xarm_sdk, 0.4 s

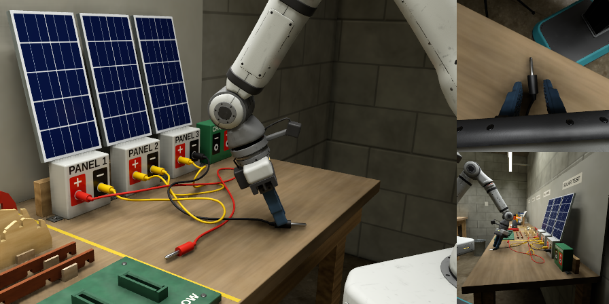R 397 170 28, -17 -39 -90, -91 40 0, 32. Camera -330 595 375, 88 -39 -26, -39 -92 3
arm.set_servo_cartesian([396.6, 170.1, 28.2, -179.8, -25.4, -114.0])
arm.set_gripper_position(244)

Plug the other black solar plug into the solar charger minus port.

arm.set_servo_cartesian([396.9, 170.3, 15.4, -179.8, -25.3, -114.1])
